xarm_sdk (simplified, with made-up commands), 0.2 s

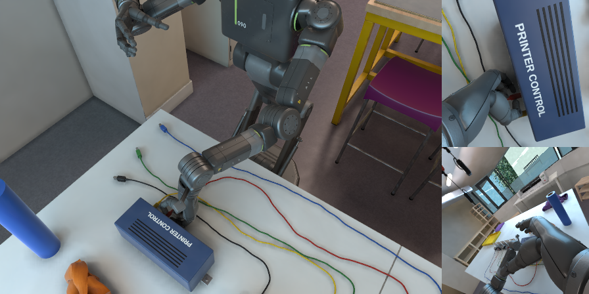R 439 -66 427, -4 98 -18, 99 6 9, 96, tips 15 -12 123, 21 106 124, 4 106 125, -13 107 122, -28 104 102. L 671 152 32, 44 -67 -60, 12 -61 78, 8, tips 15 -30 106, 18 -62 108, 7 -45 65, -10 -42 58, -22 -41 52. Base. Camera 914 599 953, -46 -42 -78, -64 76 -3
right.set_servo_cartesian([439.3, -65.9, 426.6, 154.7, -78.3, 118.3])
right.set_gripper_position(850)
right.move_thumb(14.9, -12.1, 123.1)
right.move_index(21.1, 105.6, 124.2)
right.move_middle(3.9, 106.3, 125.3)
right.move_ring(-12.5, 106.7, 121.6)
right.move_little(-28.1, 104.4, 102.2)
left.set_servo_cartesian([671.4, 151.6, 31.7, 127.5, -10.8, 25.2])
left.set_gripper_position(72)
left.move_thumb(15.4, -30.4, 105.9)
left.move_index(18.2, -62.5, 108.0)
left.move_middle(6.7, -44.5, 64.8)
left.move_ring(-9.9, -41.7, 57.5)
left.move_little(-21.9, -40.9, 51.9)
base.move(0.0, 0.0, 0.0)

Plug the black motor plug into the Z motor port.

right.set_servo_cartesian([439.7, -66.0, 426.5, 154.7, -78.2, 118.3])
left.set_servo_cartesian([669.0, 155.4, 37.0, 127.4, -10.8, 25.2])
left.set_gripper_position(59)
left.move_thumb(16.5, -31.2, 106.0)
left.move_index(17.6, -63.1, 108.1)
left.move_middle(6.7, -43.0, 71.9)
left.move_ring(-10.0, -40.5, 62.6)
left.move_little(-21.3, -39.9, 55.8)
base.move(0.0, 0.1, 0.0)
